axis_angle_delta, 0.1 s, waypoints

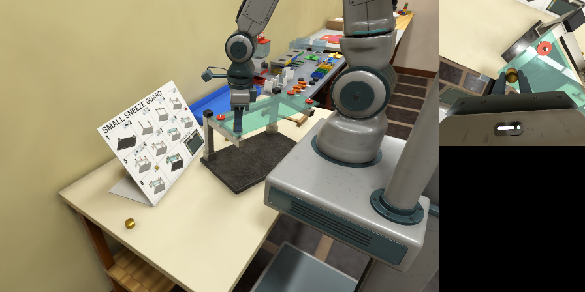R 346 66 241, 4 -1 -100, 60 -80 3, 25. Base. Camera -33 638 630, 51 -65 -56, -80 -61 -2

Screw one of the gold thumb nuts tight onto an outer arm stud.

position: -0.1 0.0 0.0; rotation: 0.05 -0.01 -1.00 39.4; gripper: 0.0
base: 0.0 0.0 0.0
